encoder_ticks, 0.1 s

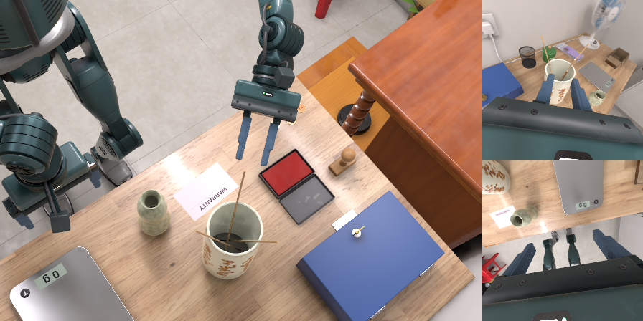R joints 124 23 -106 71 -60 98 -134, 514 -128 276, 0 0 -100, 0 -100 0, 110. L joints 125 47 -126 85 -24 28 -49, 630 172 280, 58 -69 -43, -77 -64 -1, 32. Torso joints 408. Camera 871 -144 1120, -27 32 -91, 61 79 10
3453,2305,845,2857,1362,3166,527,110,3471,2583,619,3012,1779,2369,1489,32,408

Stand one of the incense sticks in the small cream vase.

3453,2305,844,2857,1361,3165,527,110,3471,2585,609,3027,1795,2321,1491,32,409
